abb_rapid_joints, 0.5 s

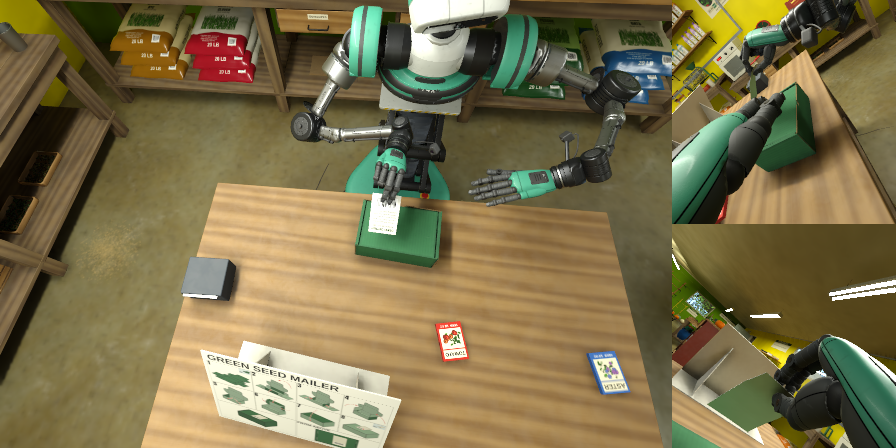R joints 47 35 -60 136 138 88 -120, 518 -91 989, 83 -21 -52, 53 1 85, 0, tips 15 42 123, 24 52 124, 6 52 124, -10 43 56, -22 42 51. L joints 43 77 -24 113 126 -68 -57, 442 222 940, 5 -28 -96, -16 94 -29, 28, tips 55 -104 75, 27 -143 97, 4 -151 106, -18 -145 97, -40 -123 85. Torso joints 179. Base. Camera 951 -136 1778, -40 -9 -91, -14 99 -4
T_ROB_R: MoveAbsJ [46.9,35.1,-60.3,136.0,137.6,88.3,-119.8], vmax, fine, tool0;
T_ROB_R: g_MoveTo 0.0;
T_ROB_R: Set_thumb [14.9,41.8,122.7];
T_ROB_R: Set_index [23.9,52.3,124.1];
T_ROB_R: Set_middle [5.7,52.0,123.8];
T_ROB_R: Set_ring [-10.1,43.0,55.7];
T_ROB_R: Set_little [-22.1,42.0,51.1];
T_ROB_L: MoveAbsJ [43.2,77.3,-24.5,112.8,125.9,-68.3,-56.5], vmax, fine, tool0;
T_ROB_L: g_MoveTo 28.1;
T_ROB_L: Set_thumb [55.1,-103.9,74.8];
T_ROB_L: Set_index [27.0,-143.4,96.8];
T_ROB_L: Set_middle [4.1,-150.6,105.7];
T_ROB_L: Set_ring [-17.8,-144.6,97.5];
T_ROB_L: Set_little [-39.7,-123.4,84.9];
Set_torso [179.1];
Set_base [0.0,0.0,0.0];

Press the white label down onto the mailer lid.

T_ROB_R: MoveAbsJ [46.7,35.3,-60.1,136.1,137.6,88.2,-119.7], vmax, fine, tool0;
T_ROB_R: g_MoveTo 0.3;
T_ROB_R: Set_thumb [15.9,54.8,118.7];
T_ROB_R: Set_index [20.9,42.3,120.1];
T_ROB_R: Set_middle [5.3,43.2,119.2];
T_ROB_R: Set_ring [-10.2,43.3,55.4];
T_ROB_R: Set_little [-21.7,42.1,51.2];
T_ROB_L: MoveAbsJ [43.4,77.1,-24.5,113.0,125.7,-68.2,-56.2], vmax, fine, tool0;
T_ROB_L: g_MoveTo 28.0;
T_ROB_L: Set_thumb [55.0,-103.9,74.9];
T_ROB_L: Set_index [27.3,-143.8,96.7];
T_ROB_L: Set_middle [4.3,-152.9,102.5];
Set_base [17.5,45.3,-2.3];
